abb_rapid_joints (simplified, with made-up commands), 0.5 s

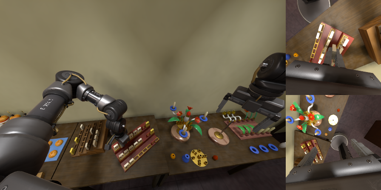R joints 143 37 -129 119 -68 34 -159, 450 -291 467, 0 0 -100, -59 -80 0, 110. L joints 91 29 -116 130 -69 -16 -17, 372 205 176, 0 0 -100, 43 90 0, 10. Torso joints 919. Camera 134 18 777, 76 17 -62, 22 -97 0
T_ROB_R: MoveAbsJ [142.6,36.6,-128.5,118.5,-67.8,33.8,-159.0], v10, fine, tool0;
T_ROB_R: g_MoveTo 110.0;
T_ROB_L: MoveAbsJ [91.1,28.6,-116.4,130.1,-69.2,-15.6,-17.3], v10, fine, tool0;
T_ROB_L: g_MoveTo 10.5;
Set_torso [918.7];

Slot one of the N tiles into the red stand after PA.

T_ROB_R: MoveAbsJ [142.7,36.5,-128.4,118.6,-67.8,34.0,-158.9], v10, fine, tool0;
T_ROB_L: MoveAbsJ [82.4,14.0,-116.5,120.2,-68.5,-20.5,-23.0], v300, fine, tool0;
T_ROB_L: g_MoveTo 0.2;
Set_torso [917.5];
